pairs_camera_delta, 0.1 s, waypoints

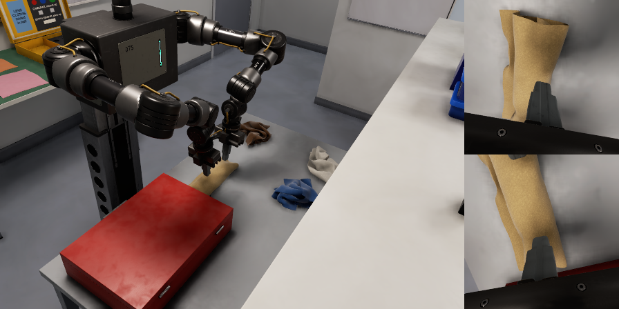R -93 65 1311, 4 70 71, 82 39 -42, 0. L -27 9 1393, -17 86 48, 82 39 -41, 0. Base. Camera 941, 7 -80 -60

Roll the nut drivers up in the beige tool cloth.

R: position x=-2 y=+5 z=+4 rotation rx=-0.1 ry=-0.9 rz=-0.3 grip=+7 | L: position x=-2 y=+3 z=+5 rotation rx=-0.2 ry=-0.4 rz=-0.3 grip=+7 | base forward=+0 left=+0 turn_left=+0.0
